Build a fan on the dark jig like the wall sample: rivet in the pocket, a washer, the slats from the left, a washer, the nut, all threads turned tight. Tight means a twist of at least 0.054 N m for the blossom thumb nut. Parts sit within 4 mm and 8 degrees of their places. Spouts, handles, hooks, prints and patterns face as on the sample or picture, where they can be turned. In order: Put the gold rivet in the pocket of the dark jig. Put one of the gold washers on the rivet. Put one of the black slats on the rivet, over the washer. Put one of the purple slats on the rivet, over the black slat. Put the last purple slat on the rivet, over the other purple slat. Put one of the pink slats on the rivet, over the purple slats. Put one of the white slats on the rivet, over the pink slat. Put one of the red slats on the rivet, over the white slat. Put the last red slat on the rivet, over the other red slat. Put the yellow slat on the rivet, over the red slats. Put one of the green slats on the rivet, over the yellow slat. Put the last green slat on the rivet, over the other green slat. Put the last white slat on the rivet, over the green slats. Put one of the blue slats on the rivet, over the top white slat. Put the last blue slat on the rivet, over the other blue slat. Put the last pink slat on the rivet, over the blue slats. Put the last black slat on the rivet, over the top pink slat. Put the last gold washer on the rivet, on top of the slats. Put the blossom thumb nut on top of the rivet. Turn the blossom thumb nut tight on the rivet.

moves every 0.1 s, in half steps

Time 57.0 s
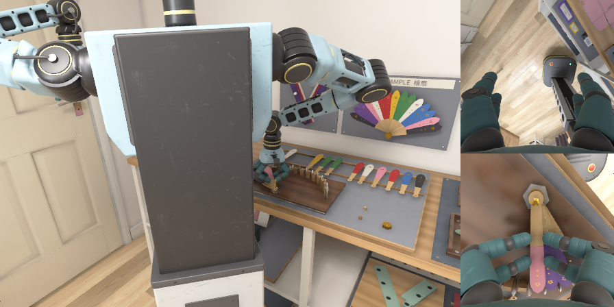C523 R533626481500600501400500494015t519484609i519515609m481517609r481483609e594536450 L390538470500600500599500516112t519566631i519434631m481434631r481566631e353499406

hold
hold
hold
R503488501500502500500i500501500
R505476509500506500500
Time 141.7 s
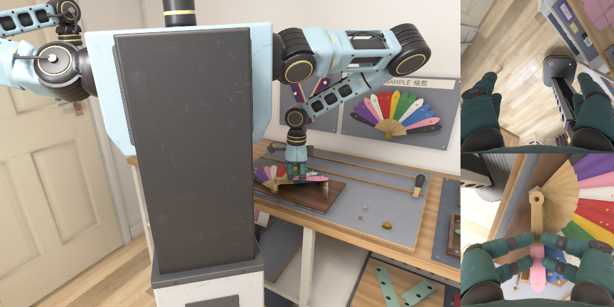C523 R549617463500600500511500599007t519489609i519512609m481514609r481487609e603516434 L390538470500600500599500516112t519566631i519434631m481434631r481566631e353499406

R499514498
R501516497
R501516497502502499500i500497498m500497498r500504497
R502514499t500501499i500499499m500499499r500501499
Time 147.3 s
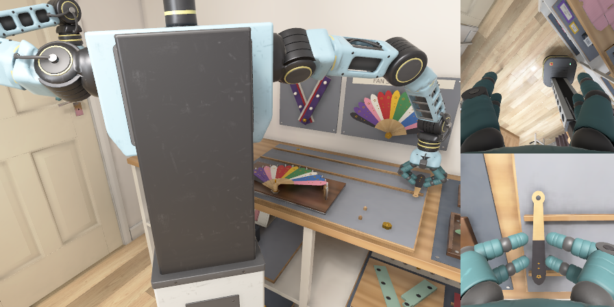C523 R653628464500600500420500560020t519482609i519518609m481519609r481481609e603523436 L390538470500600500599500516112t519566631i519434631m481434631r481566631e353499406

R496530500t500505500i500495500m500495500r500505500
R497520499500500500500
R499508498i500495500m500495500r500505500
Rt500505500i500495500m500495500
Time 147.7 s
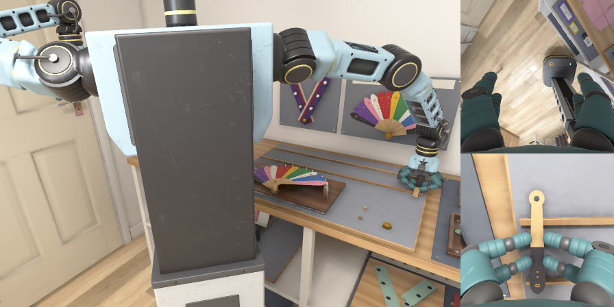C523 R653631464500600501420500560012t519486609i519514609m481515609r481485609e602526438 L390538470500600500599500516112t519566631i519434631m481434631r481566631e353499406

R499498498t500505500i500495500m500500499r500499500
Rt500501501i500499500m500499500r500501500
R499500498t500500499i500498498m500497498r500503498
Rt500501498i500497497m500496497r500505497
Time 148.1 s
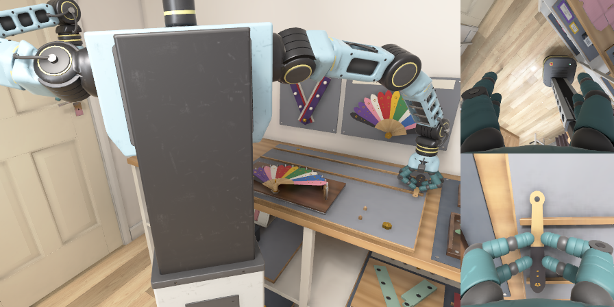C523 R653631464500600500420500560007t519489609i519512609m481514609r481486609e602526438 L390538470500600500599500516112t519566631i519434631m481434631r481566631e353499406

Rm500496498
R499498498t500502499i500496498m500495498
R499490498
R496478498500502500500
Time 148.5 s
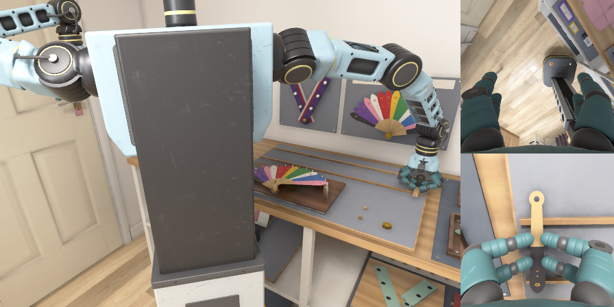C523 R653631464500600500420500560007t519488609i519511609m481513609r481486608e602526437 L390538470500600500599500516112t519566631i519434631m481434631r481566631e353499406

R481458495500510500500r500505498
R460442496500520500500
R430426495500532500500
R407420497500542500500
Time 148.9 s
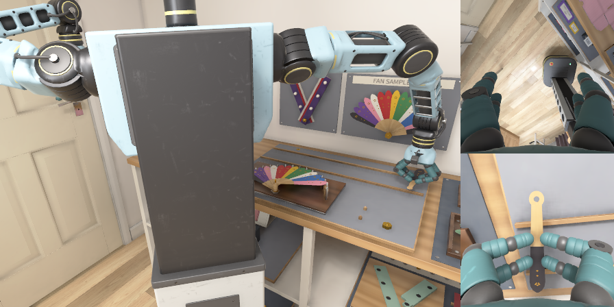C523 R646622464500600500427500569007t519488609i519511609m481513609r481486609e604516430 L390538470500600499599500516112t519566631i519434631m481434631r481566631e353499406

R385428498501548502500
R370446500501550502500
R359468497501550502500
R354484496501550502500
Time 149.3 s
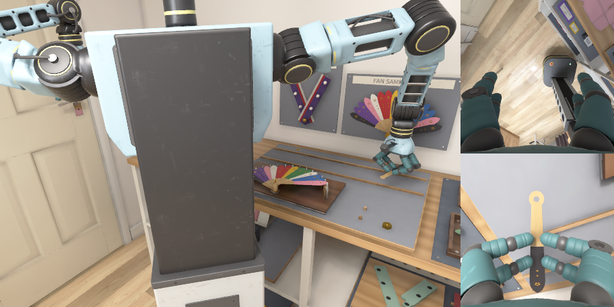C523 R627614463501600500448500585007t519488609i519511609m481513609r481486609e604503419 L390538470500600499599500516112t519566631i519434631m481434631r481566631e353499406

R351494495501550502500
R350498493499550503500
R350500493499550503500
R350500493499550503500
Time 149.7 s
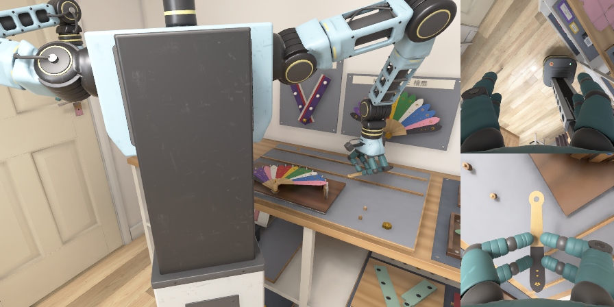C523 R604614463501600500472500596007t519488609i519511609m481513609r481486609e602496419 L390538470500600499599500516112t519566631i519434631m481434631r481566631e353499406

R350500493501550502500
R350500493501550502500
R352498492501550502500
R353498494501550502500
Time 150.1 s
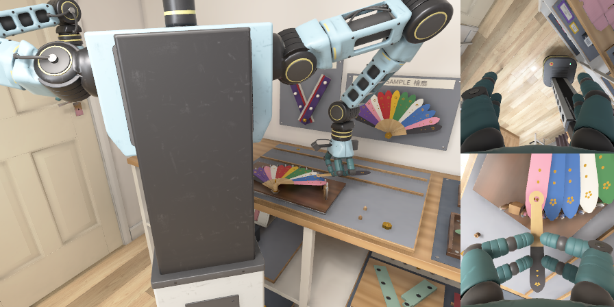C523 R581614462501600500498500600007t519488609i519511609m481513609r481486609e602497422 L390538470500600500599500516112t519566631i519434631m481434631r481566631e353499406

R355500495501548502500
R360500494501546502500
R376502494501540502500
R396506496501530502500
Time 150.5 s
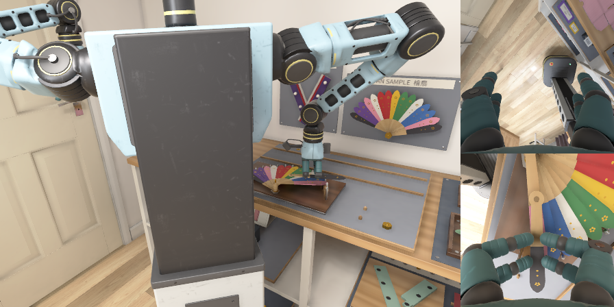C523 R562614461501600500520500598007t519488609i519511609m481513609r481486609e604505427 L390538470500600500599500516112t519566631i519434631m481434631r481566631e353499406

R416510496501520502500
R432512496501512502500
R454508497
R475504496
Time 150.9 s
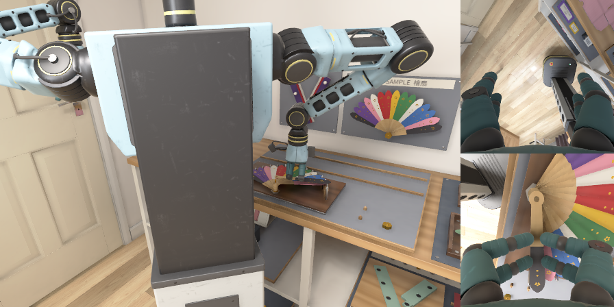C523 R549616461500600500529500596007t519488609i519511609m481513609r481486609e604514432 L390538470500600500599500516112t519566631i519434631m481434631r481566631e353499406

hold
hold
hold
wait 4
R502502496
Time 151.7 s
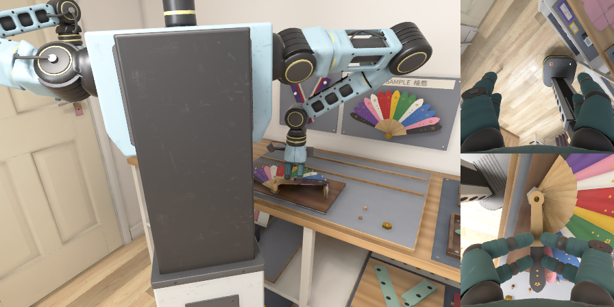C523 R549616461500600500529500596007t519488609i519511609m481513609r481486609e604515433 L390538470500600500599500516112t519566631i519434631m481434631r481566631e353499406

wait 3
R500498500
hold
Rt500502499i500497498m500495496r500505496
R499502498
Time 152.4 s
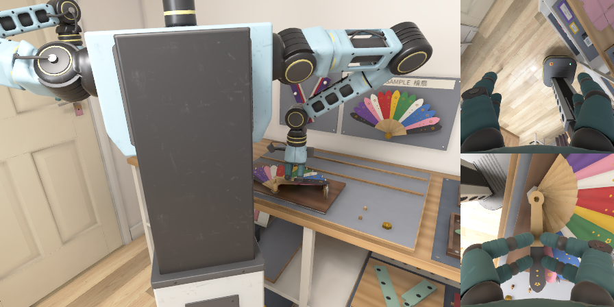C523 R549616461500600500529500596007t519488609i519511609m481513609r481486609e604515433 L390538470500600500599500516112t519566631i519434631m481434631r481566631e353499406

R499508498
R499514498
R499518498
R499518498t500501499i500499499m500497498r500503498
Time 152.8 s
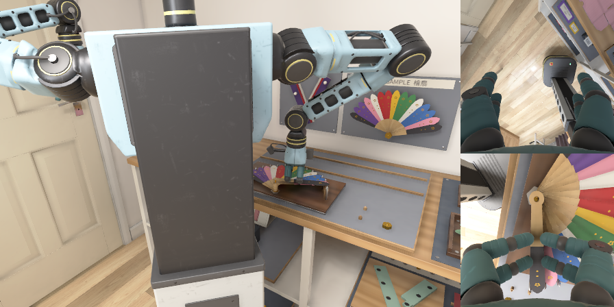C523 R549617461500600500529500596007t519488609i519511609m481513609r481486609e603516434 L390538470500600500599500516112t519566631i519434631m481434631r481566631e353499406

R499514498t500500499i500499500m500500501r500500501
Rt500498500i500502500m500502500r500498500
R501504497t500495500i500505500m500505500r500495500
Rt500494501i500507500
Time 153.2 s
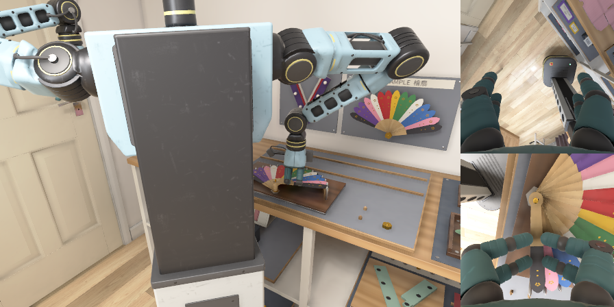C523 R549620461500600500529500596010t519487609i519513609m481515609r481485609e603518434 L390538470500600500599500516112t519566631i519434631m481434631r481566631e353499406

R502500499r500497500
Rt500497500
hold
hold
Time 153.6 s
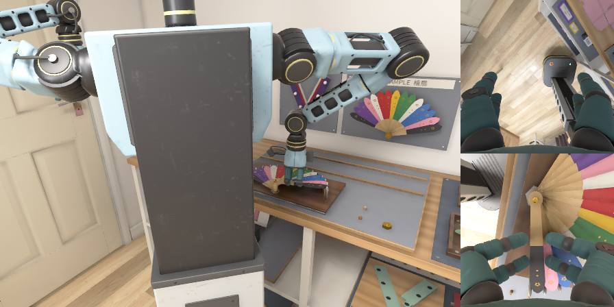C523 R549620461500600500529500596020t518482609i519518609m481518609r481482609e603518434 L390538470500600500599500516112t519566631i519434631m481434631r481566631e353499406

R501490502499498498500t500502499i500498499m500498499r500502499
R503480510499494498500t500503499i500495498m500496498r500504498
R512472540500484496500t500501499i500498499m500499499r500501499
R519472572499474494500t500500501i500500501m500500501r500500501
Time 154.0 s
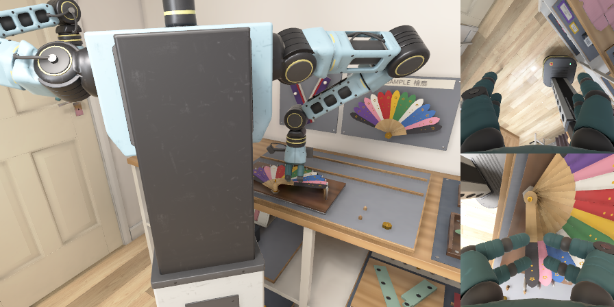C523 R550617464501600500524500597016t518483608i519515608m481516608r481484608e603517434 L390538470500600500599500516112t519566631i519434631m481434631r481566631e353499406

R529474604498464489500i500502501
R534476624497456488500
R536478636498452485500
R537478638501450486500
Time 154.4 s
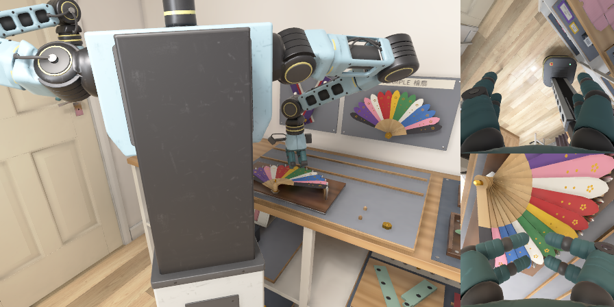C523 R555613483508600499501500600018t518483609i519517609m481517609r481483609e602521439 L390538470500600500599500516112t519566631i519434631m481434631r481566631e353499406

R538478640503450485500
R538478640504450486500e473534557
R538480640504450486500
R539480642505450485500
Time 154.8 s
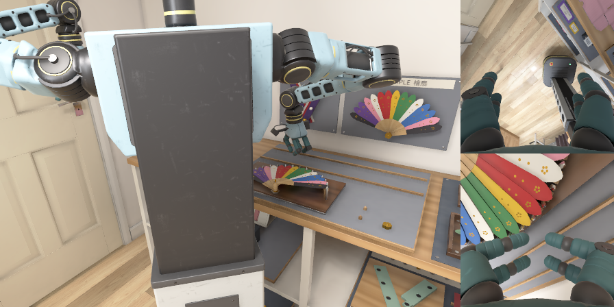C523 R560611503514599503478500598018t518483609i519517609m481517609r481483609e598527447 L390538470500600500599500516112t519566631i519434631m481434631r481566631e353499406

R539480642507450484500
R538482640507448484500
R540480639510448485500
R540480639510448485500
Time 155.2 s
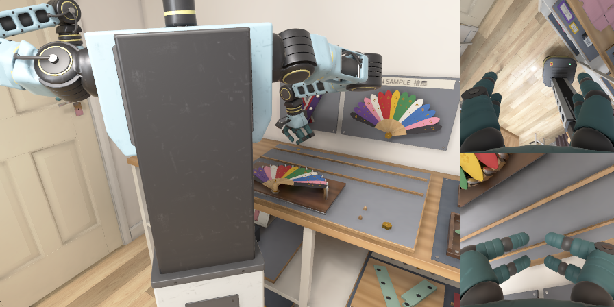C523 R567608528519597511449501586018t518483609i519517609m481517609r481483609e592532456 L390538470500600500599500516112t519566631i519434631m481434631r481566631e353499405

R541480641511450487500
R541482641511450487500
R541484641512452488500
R541488636513456490500
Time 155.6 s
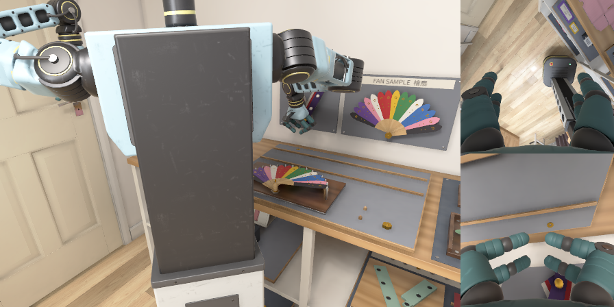C523 R573605551520596520428501570018t518483609i519517609m481517609r481483609e584534466 L390538470500600500599500516112t519566631i519434631m481434631r481566631e353499405

R536496620511466491500
R530502598509478492500
R519504563506488494500
hold
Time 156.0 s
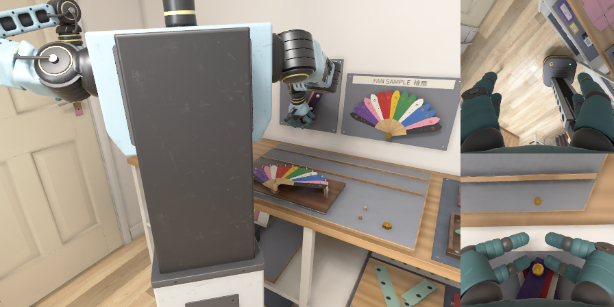C523 R577605565520595526420500561018t518483609i519517609m481517609r481483609e571536476 L390538470500600500599500516112t519566631i519434631m481434631r481566631e353499405

hold
hold
hold
hold
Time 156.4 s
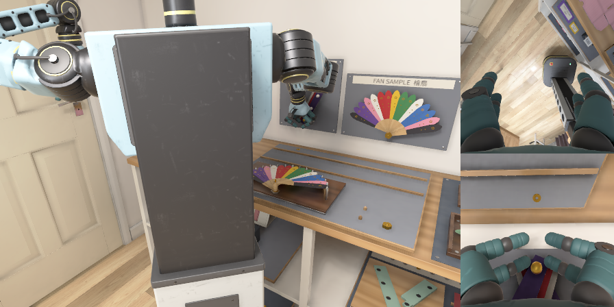C523 R578605567521594527420500560018t518483609i519517609m481517609r481483609e569536477 L390538470500600500599500516112t519566631i519434631m481434631r481566631e353499405

R501502497
R501510497e499504503 L499508498e501506502
R501524497e499520503 L501524497e501522502
R501542497e499540503 L501544497e501542502
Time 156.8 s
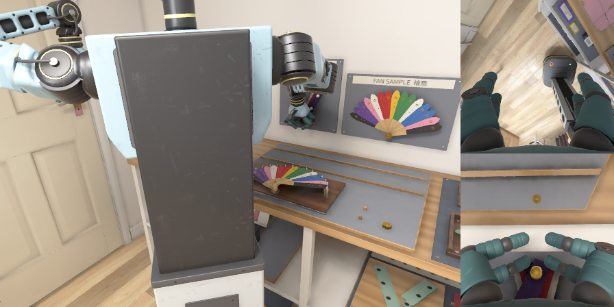C523 R578608567521594527420501560018t518483609i519517609m481517609r481483609e569537477 L390540470500600500599500516112t519566631i519434631m481434631r481566631e353500405

R501558497e497558502 L501560497e499558503
R499570498e492568502 L501572497e499566503
R499574498e490570503 L499574498e498568501
R499570498e492568502 L499570498e498566501
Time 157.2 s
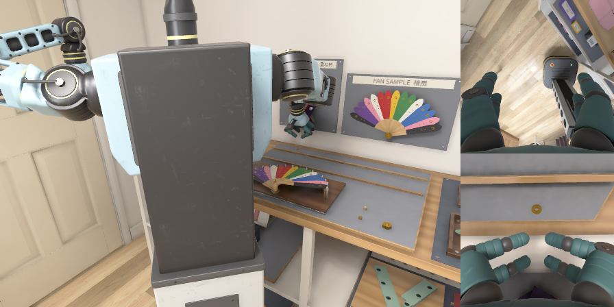C523 R578619567521594527420500560018t518483609i519517609m481517609r481483609e569546477 L390551470500600499599500516112t519566631i519434631m481434631r481566631e353510405

R501562497e497564502 L499564498e501562502
R501548497e502558499 L501550497e502556503
R501530497 L501532497
hold
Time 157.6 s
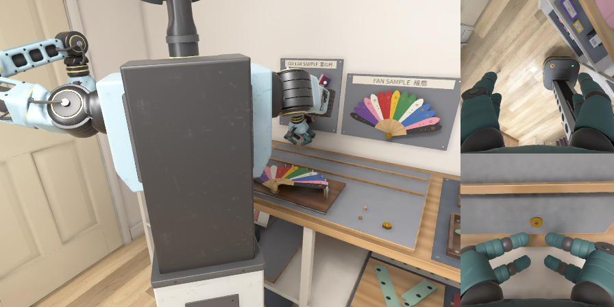C523 R578626567521594527420500560018t518483609i519517609m481517609r481483609e569555477 L390559470500600500599500516112t519566631i519434631m481434631r481566631e353519405

hold
hold
R499512494
R498522492501500502500
